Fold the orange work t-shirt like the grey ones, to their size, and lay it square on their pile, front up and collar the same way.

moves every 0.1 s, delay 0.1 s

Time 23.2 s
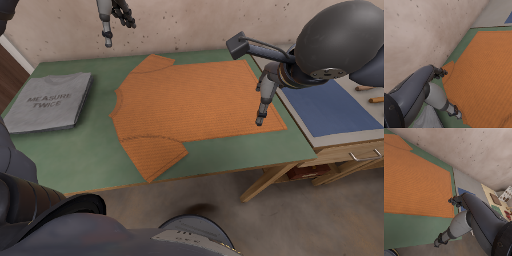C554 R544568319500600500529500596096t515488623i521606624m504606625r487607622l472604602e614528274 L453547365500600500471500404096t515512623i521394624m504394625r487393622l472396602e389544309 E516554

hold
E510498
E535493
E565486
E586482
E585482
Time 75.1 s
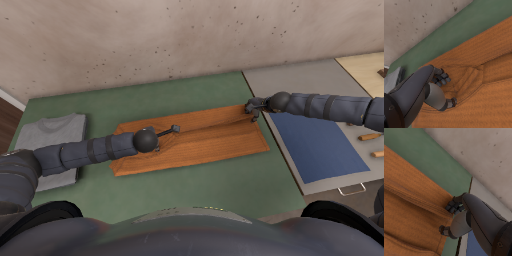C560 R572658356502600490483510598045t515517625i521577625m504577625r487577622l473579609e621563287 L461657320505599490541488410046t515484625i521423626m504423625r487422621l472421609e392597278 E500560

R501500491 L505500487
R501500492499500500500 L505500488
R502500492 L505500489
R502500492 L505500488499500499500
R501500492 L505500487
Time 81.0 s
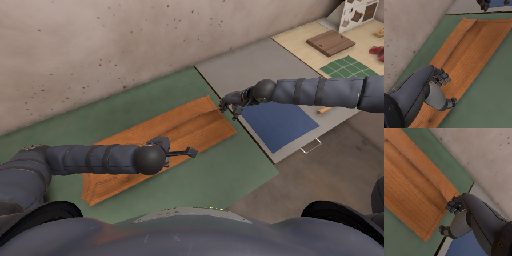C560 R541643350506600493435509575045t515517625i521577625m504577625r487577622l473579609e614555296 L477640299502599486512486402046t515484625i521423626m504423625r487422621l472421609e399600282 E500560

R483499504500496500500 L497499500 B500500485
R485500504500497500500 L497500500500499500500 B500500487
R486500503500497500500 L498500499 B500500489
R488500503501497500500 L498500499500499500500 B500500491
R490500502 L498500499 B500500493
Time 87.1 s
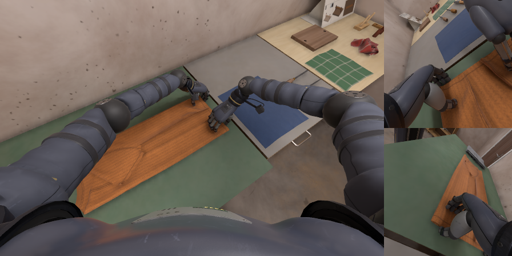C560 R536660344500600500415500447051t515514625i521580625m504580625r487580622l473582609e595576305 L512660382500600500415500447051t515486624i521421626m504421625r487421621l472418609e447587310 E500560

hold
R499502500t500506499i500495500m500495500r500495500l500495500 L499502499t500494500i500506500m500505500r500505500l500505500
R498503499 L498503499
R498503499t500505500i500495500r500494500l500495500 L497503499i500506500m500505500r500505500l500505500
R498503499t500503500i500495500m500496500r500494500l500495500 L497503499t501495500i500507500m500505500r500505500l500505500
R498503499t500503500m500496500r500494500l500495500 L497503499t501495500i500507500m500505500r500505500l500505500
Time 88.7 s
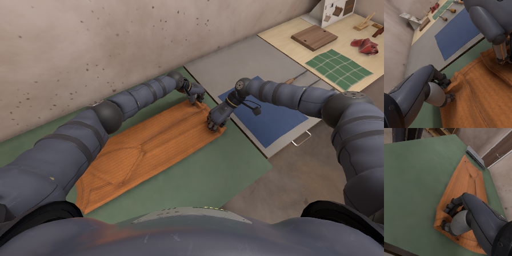C560 R532660343500600500415500447021t515528624i521564625m504564624r487556622l472561609e594576305 L509660380500600500415500447013t515471625i522445626m504441626r487441622l472439609e441588310 E500560

R499503499t500505500i500497501m500496501r500495500l500495500 L497503498t500493499m500506499r500505500l500505500
R498503499t500505500i500496500m500496500r501495500l500494500 L496504499t501492499m500507499r500505500l500505500e495498501
R498503499t500506500i500496500m500495500l500494500 L496504499t501497499i500502499m500507499r500506500l500505500e495498501
Rt500506500i500495500m500495500l501494500 Lr500506500l500505500e497501499
Rt500507499m499495500 Lt501491498i500505498m500503498
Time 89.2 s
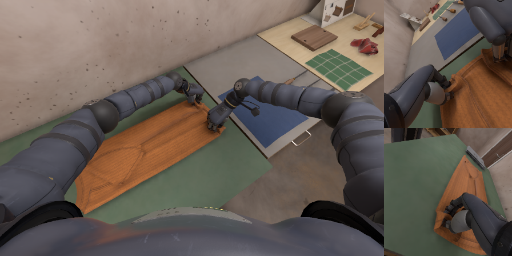C560 R531660342500600500415500447008t515534625i521558625m505558625r488548622l472552609e594576305 L507660380500600500415500447004t514467625i521449626m504447626r487448622l472447609e439588310 E500560

R501503500t500508499i499495500m499495500 Lt503478493i499510496m501505496
Rt500504499i499494499m500494499 Lt504467487i498515493m501508495
Ri500493499m500498499 Lt505464484i497517492m501509495
Rt501511497i500495498m501497498
Rt503524492i499490496m501494497
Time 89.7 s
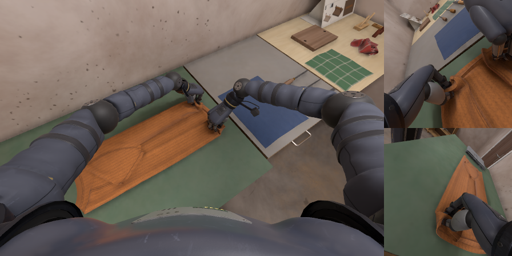C560 R531660342500600500415500447004t514535626i521554626m504554626r488547622l473548609e594576305 L507660380500600500415500447002t515465625i522450626m504448626r487451622l472451609e439588310 E500560

Rt504534486i498485493m501491496 Lm501510495
Rt504536483i498482491m500490495
hold
hold
Ri497482492
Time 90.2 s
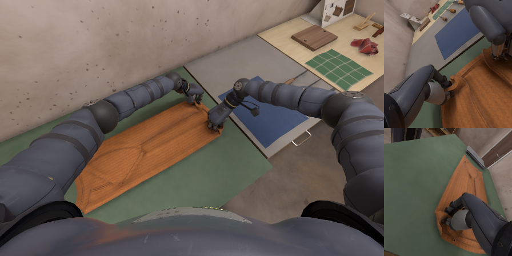C560 R531660342500600500415500447001t515538625i523554626m503554626r488547622l473548609e594576305 L507660380500600500415500447001t515465625i522450626m505448626r487451622l472451609e439588310 E500560

hold
R501498499 L499497500
R500489498e505489502 L498488500500500500500
R498482498 L496481499501500499500
R496479497 L496479497
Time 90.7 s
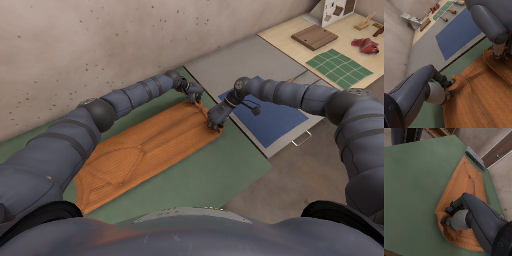C560 R530657341500600500415500447001t514538625i521555626m503554626r488547622l473548609e595574304 L506657379500600500415500447001t515465625i522450626m505448626r487451622l472451609e436587310 E500560

R495479496501500499500 L494479496500500499500
R494480495 L494480496500500499500
R493481495 L493482495501500499500
R491482495 L491482495501500499500
R489482494 L489481494500500499500
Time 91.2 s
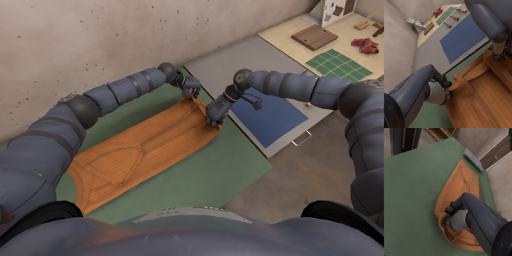C560 R527646339501600501415502447001t514538625i521554626m503554626r488547622l473548609e598568305 L503646377502600502415503447001t515465625i522450626m505448626r487452622l472451609e426583310 E500560

R488482492500500499500 L488481492500500499500
R487482491e499487504 L487482491500500499500e478490497
R486483490 L486483491500500499500
R485483490 L484483490500500499500
R484483490500500499500 L483483489501500499500
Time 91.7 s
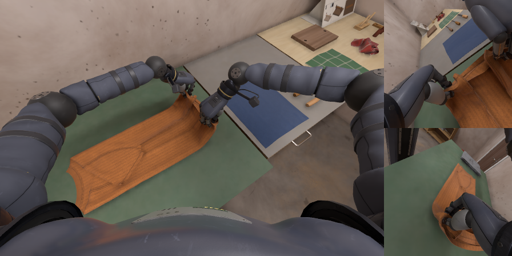C560 R520636334502600501415502447001t514538625i521554626m503554626r488547622l473548609e599562307 L496636372504600503415505447001t515465625i522450626m505448626r487452622l472451609e415579309 E500560

R487488492 L487488492
R494495496
L500500499
hold
hold
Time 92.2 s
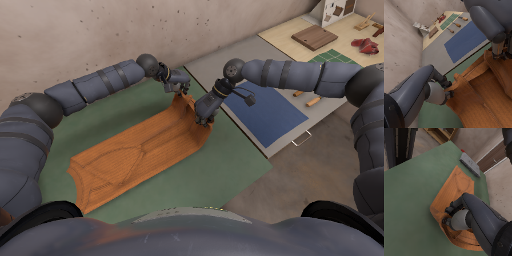C560 R516632332503600501415503447001t514538625i521554626m503554626r488547622l473548609e597559308 L492632370505600504415506447001t515465625i522450626m505448626r487452622l472451609e408577306 E500560

hold
hold
R498499500
hold
hold
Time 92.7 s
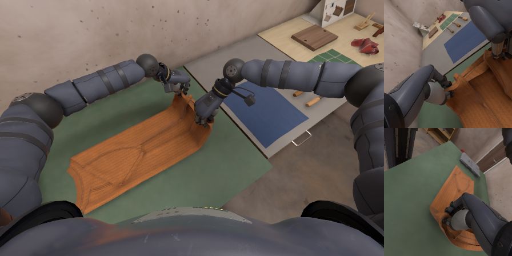C560 R516632332503600501415503447001t514538625i521554626m503554626r488547622l473548609e597560308 L492632370505600503415506447001t515465625i522450626m505448626r487452622l472451609e408577306 E500560

hold
hold
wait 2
R493494495 L493494496500500499500
R485488490501500500500 L485488491
R481486487 L480485487i496519491
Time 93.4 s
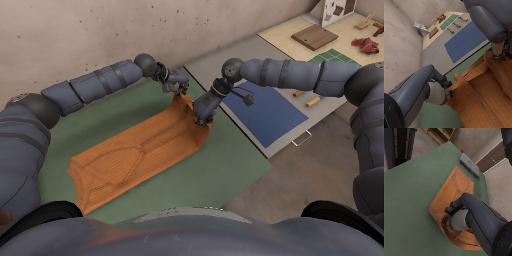C560 R513630330503600501415503447001t514538625i521554626m503554626r488547622l473548609e596559308 L489630368505600503415506447001t515465625i522450626m505448626r487452622l472451609e406576305 E500560

R480487486e491489506 L480486486501500499500
R480487487500500499500 L480487487
R480488487 L480489487500500499500
R479489486 L479489487
R478489486 L478489486500501499500
